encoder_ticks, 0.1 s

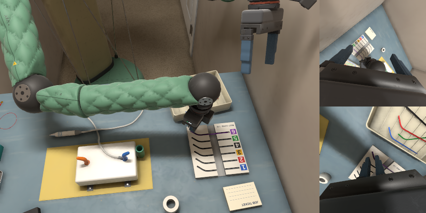R joints 55 29 -57 84 -123 101 34, 869 -160 60, -3 -3 -100, -17 98 -2, 14. L joints 61 8 -35 86 43 -93 46, 956 -68 359, 43 -40 -81, -9 -91 40, 110. Torso joints 731. Camera 1083 -515 812, -40 37 -84, 71 70 -3
2674,2373,1399,3006,652,3200,2433,14,2737,2134,1645,3022,2542,994,2567,110,731

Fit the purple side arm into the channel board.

2692,2376,1406,3020,668,3225,2442,14,2737,2134,1645,3022,2542,994,2567,110,731
